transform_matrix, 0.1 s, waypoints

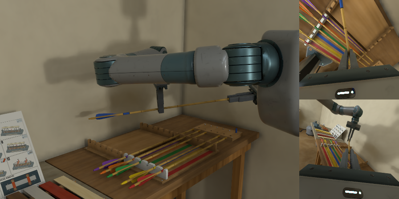R 540 -97 250, 24 96 -10, 94 -21 27, 9. L 623 228 209, 9 -12 -99, 97 -23 12, 7. Base. Camera -620 803 581, 90 -38 -23, -39 -92 0
right matrix: -0.239 0.940 0.244 0.540 0.164 -0.209 0.964 -0.097 0.957 0.271 -0.104 0.250; gripper: 0.009
left matrix: 0.240 0.966 0.095 0.623 0.967 -0.228 -0.117 0.228 -0.091 0.120 -0.989 0.209; gripper: 0.007
base: 0.000 0.000 0.000

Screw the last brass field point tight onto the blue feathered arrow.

right matrix: 0.389 0.888 0.244 0.541 0.004 -0.267 0.964 -0.096 0.921 -0.374 -0.107 0.250; gripper: 0.000
left matrix: 0.245 0.939 0.242 0.624 0.965 -0.211 -0.159 0.227 -0.098 0.272 -0.957 0.209; gripper: 0.000
